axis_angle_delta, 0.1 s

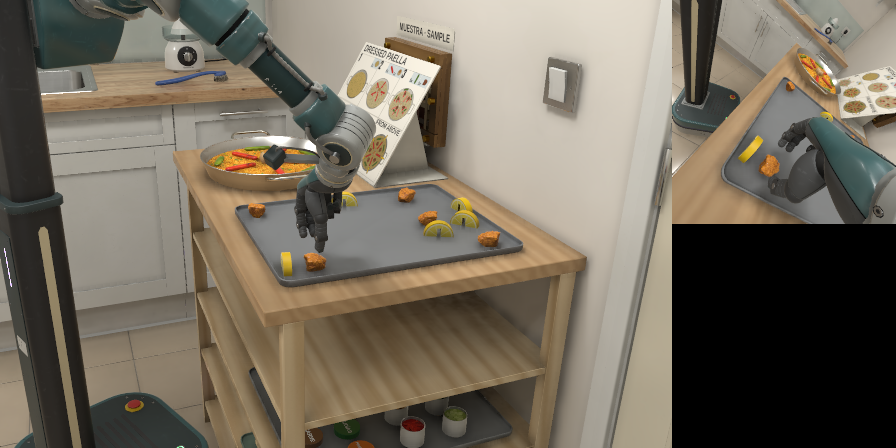R 165 -545 64, 0 0 -100, 42 91 0, 46, tips 15 16 124, 24 77 125, 6 78 125, -10 41 66, -21 39 60. Base. Camera -540 -1327 519, 64 66 -38, 72 -69 1

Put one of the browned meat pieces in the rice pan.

position: 0.0 -0.1 -2.6; rotation: -0.36 -0.66 0.66 0.1; gripper: 4.3; thumb: 0.0 0.2 0.0; index: 0.0 -0.2 0.0; middle: 0.0 -0.2 0.0; ring: 0.0 0.0 0.0; little: 0.0 0.0 0.0
